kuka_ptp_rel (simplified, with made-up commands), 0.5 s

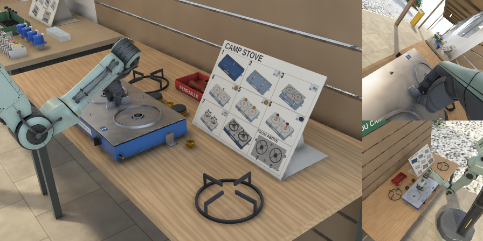R joints 1 14 105 45 -104 -77, 553 138 908, 18 11 -98, 0 99 11, 0, tips 21 46 147, 28 64 150, 5 64 149, -16 65 145. Torso joints 662. Base. Camera -80 -1112 1558, 52 71 -47, 79 -61 -6

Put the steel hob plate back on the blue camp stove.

PTP_REL {A1 -0.07, A2 -0.29, A3 -1.13, A4 -0.26, A5 1.01, A6 -0.96}
SET_thumb({thumb_x -2.9, thumb_y -18.4, thumb_z 12.2})
SET_index({index_x 1.1, index_y 12.4, index_z 7.9})
SET_middle({middle_x -0.1, middle_y 5.9, middle_z 2.8})
SET_ring({ring_x -0.3, ring_y 0.7, ring_z 1.1})
